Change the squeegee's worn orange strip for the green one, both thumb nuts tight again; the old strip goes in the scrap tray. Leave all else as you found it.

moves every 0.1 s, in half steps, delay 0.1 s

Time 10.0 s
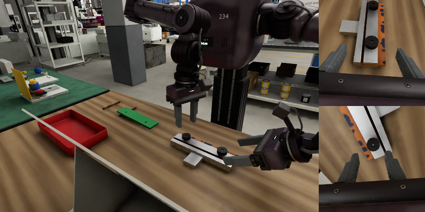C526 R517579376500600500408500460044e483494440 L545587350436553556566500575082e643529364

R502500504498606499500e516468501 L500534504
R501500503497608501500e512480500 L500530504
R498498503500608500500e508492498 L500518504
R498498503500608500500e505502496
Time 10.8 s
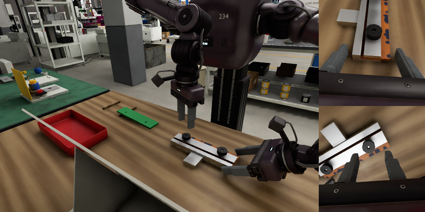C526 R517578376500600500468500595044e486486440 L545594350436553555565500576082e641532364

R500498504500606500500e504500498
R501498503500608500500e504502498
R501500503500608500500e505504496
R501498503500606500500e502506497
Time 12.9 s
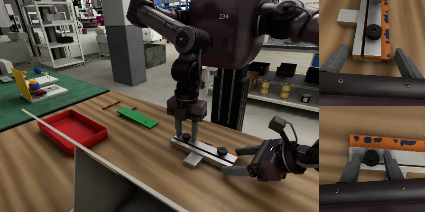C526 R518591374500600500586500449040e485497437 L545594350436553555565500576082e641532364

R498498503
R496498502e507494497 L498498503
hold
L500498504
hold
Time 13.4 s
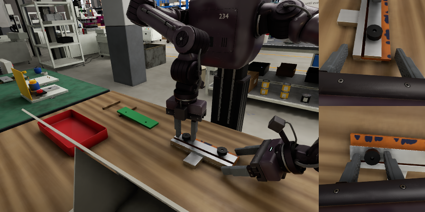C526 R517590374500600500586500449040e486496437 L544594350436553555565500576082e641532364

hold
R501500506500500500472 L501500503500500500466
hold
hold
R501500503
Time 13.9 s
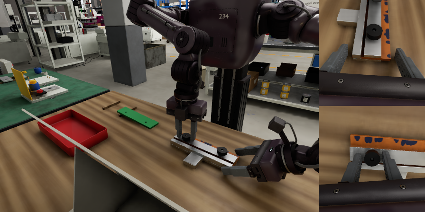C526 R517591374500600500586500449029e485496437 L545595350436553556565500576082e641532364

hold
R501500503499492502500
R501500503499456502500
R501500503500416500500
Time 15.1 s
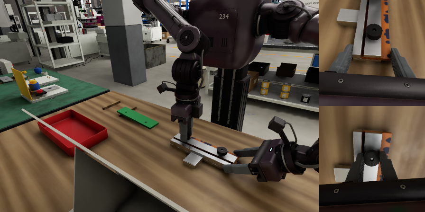C526 R517591374500600500544500590027e491485437 L545595350436553556565500576064e641532364

R498500503500394500500e505504496
R501500503499394502500e505504496
R499500502499394502500e502508497
R499500502500394500500e502506497
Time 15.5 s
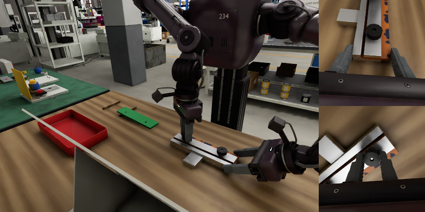C526 R517591374500600500465500594027e492485437 L545595350436553555565500576064e641532364

R499500502500396500500e504502498
R499500502500396500500e504504498
R501500503500394500500e505504496
R501500503500394500500e504502498
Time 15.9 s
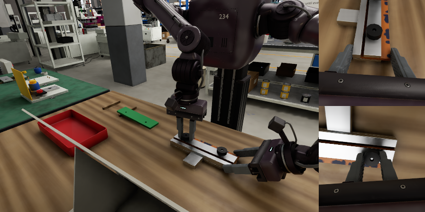C526 R517591375500600500408500539027e492485437 L545595350435553555565500576064e641532364

R501500503500394500500e505502496
R501500503500394500500e504502498
R501500503500394500500e505504496
R501500503500394500500e502508497
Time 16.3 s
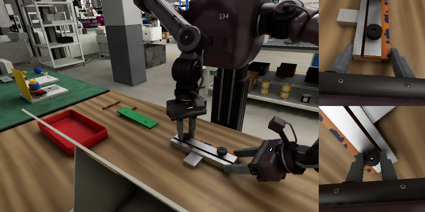C526 R517591375500600500408500460027e492485437 L545595350436553555565500576064e641532364

R501500503500394500500e502506497
R501500503500394500500e505502496
R501500503500394500500e505504496
R501500503500402500510e505504496
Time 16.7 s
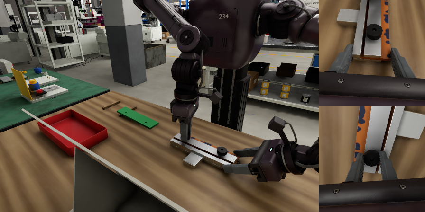C526 R517590374500600500466500406027e492485437 L545595350436553555565500576063e641532364

R501500503500440500509
R502500504500480500500
hold
R502500504500500500500
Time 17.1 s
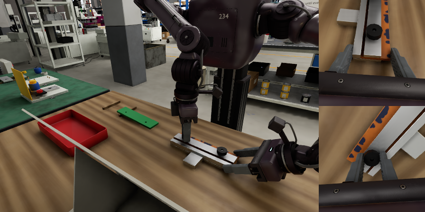C526 R517590374500600500503500400027e492484437 L545595350436553556565500576063e641532364

hold
hold
hold
R499498502500508500500
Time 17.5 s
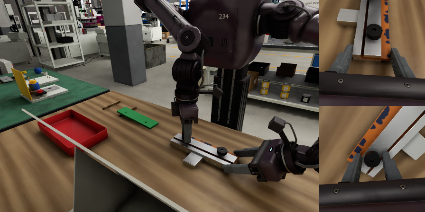C526 R517591375500600500503500400036e492484437 L545595350436553556565500576063e641532364

R499498502500546500500
R501498503500586500500
R500498504500602500500
R498498503500606500500
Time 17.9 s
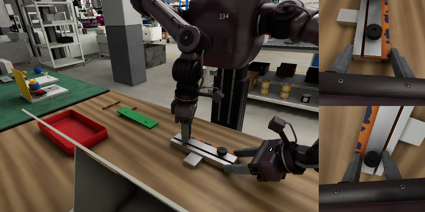C526 R518591374500600500460500408036e490487437 L545595350436553556565500576063e641532364

R499498502500604500500
R501498503500604500500
R500500504499606502500
R500500504499606502500e497518498
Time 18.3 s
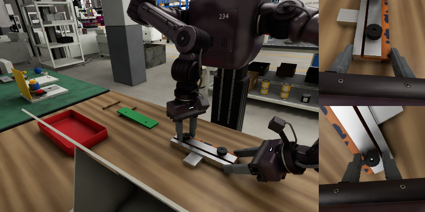C526 R517590374500600500406500466036e486494437 L545595350436553556565500576063e641532364

R501498503500606500500e501508498
R501498503500606500500e504504498
R501500503500604500500e504502498
R501498503500604500500e505504496
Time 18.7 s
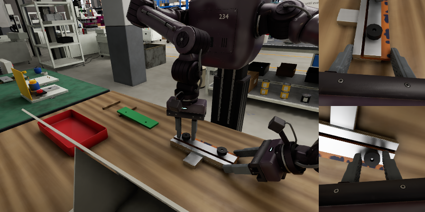C526 R517591374500600500411500545036e485497437 L545595350436553556565500576063e641532364

R500498504500606500500e504502498
R500498504500606500500e503498499
R499498502499606502500e504502498
R499498502499606502500e505504496
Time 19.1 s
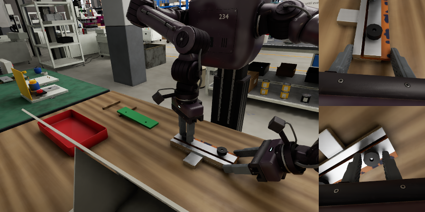C526 R517590374500600500471500596036e485497437 L545595350436553556565500576063e641532364

R501500503500606500500e505504496
R501500503500604500500e504502498
R500498504500604500500e504502498
R500498504500606500500e504502498
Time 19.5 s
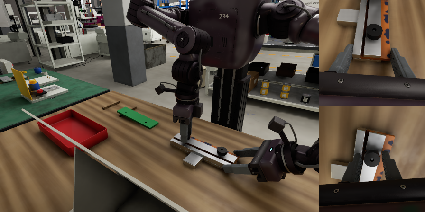C526 R517591374499600500549500587036e485497437 L545595350436553556565500576063e641532364

R501498503498606499500e504500498
R501498503498606499500e504500498
R500498504500606500500e505504496
R500498504500606500477e505504496
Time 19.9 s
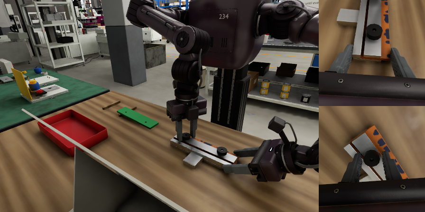C526 R517591374500600500597500523036e485497437 L545595350436553556565500576063e641532364

R501500503500606500500e502512497
R501500503500598500500
R500500504500560500500
R501498503
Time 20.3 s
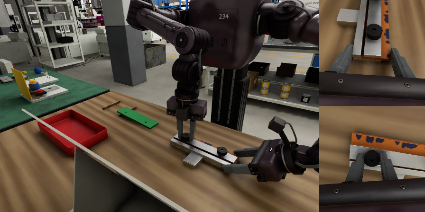C526 R517591374499600500587501451026e485499437 L545595350436553556565500576063e641532364

R501498503498502499500
hold
hold
hold
R501498503500454500500e509488497
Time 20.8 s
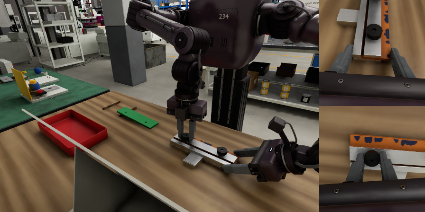C526 R517591374499600500586500449026e484500437 L545595350436553556565500576063e641532364

R501498503500410500500
R501498503500396500500e517470496
R501498503500396500500
R501498503500394500500
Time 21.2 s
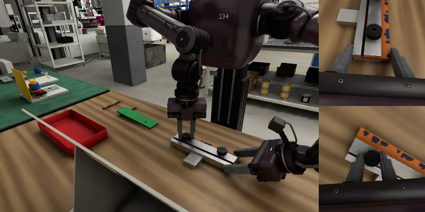C526 R517591374500600500600500500026e486495437 L545595350436553556565500576063e641532364

R501498503500394500500e521472497
R501498503500394500500
R501498503500394500500
R501498503502394501500
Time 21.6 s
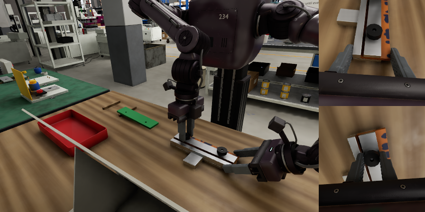C526 R517591374500600500569500573026e489489437 L545595350436553556565500576063e641532364

R501498503502396501500e517488496
R501498503500396500500e507498497
R501498503500394500500e505502496
R501498503500394500500e501504498
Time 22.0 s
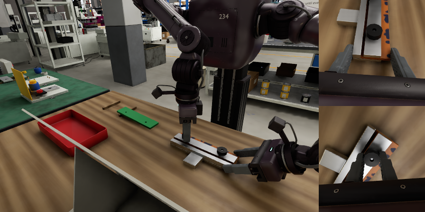C526 R517591374500600500495500600026e492485437 L545595350436553556565500576063e641532364

R501498503500394500500e505504496
R501498503500394500500e505504496
R501498503500394500500e504502498
R501498503500396500500e502506497
